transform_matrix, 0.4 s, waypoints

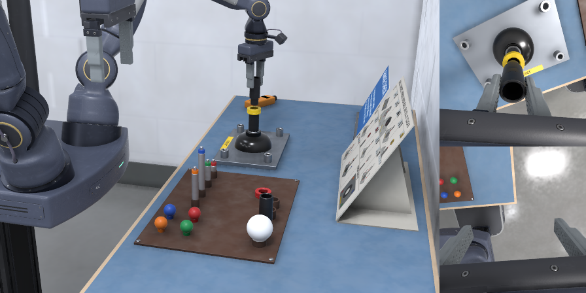R 366 -375 1229, 0 0 -100, 0 -100 0, 110. L 451 453 978, 0 0 -100, -49 -87 0, 31. Base. Camera 774 -1291 1482, -22 90 -37, 97 24 1
right matrix: 1.000 0.000 -0.002 0.366 0.000 -1.000 0.000 -0.375 -0.002 0.000 -1.000 1.229; gripper: 0.110
left matrix: 0.874 -0.485 0.001 0.451 -0.485 -0.874 0.001 0.453 0.000 -0.001 -1.000 0.978; gripper: 0.031
base: 0.000 0.000 0.000

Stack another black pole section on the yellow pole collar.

left matrix: 0.874 -0.485 0.001 0.451 -0.485 -0.874 0.001 0.451 0.000 -0.001 -1.000 0.978; gripper: 0.020
